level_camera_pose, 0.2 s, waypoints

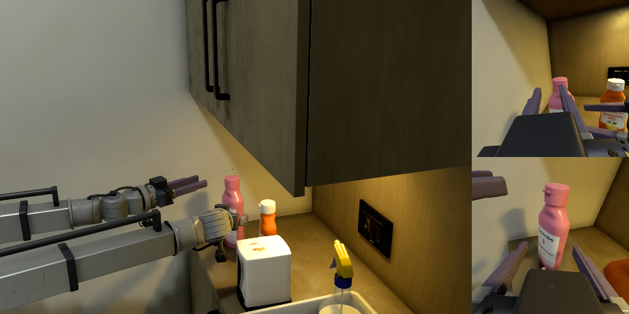R -31 628 1285, 13 36 93, 99 0 -14, 80. L -110 536 1312, 81 -3 58, 58 1 -81, 32. Camera 744, -1 34 94, 100 2 0
R492657571513536593599500486080 L473634578581497558558501419032

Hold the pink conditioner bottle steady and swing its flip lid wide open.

R493657578 L474634579
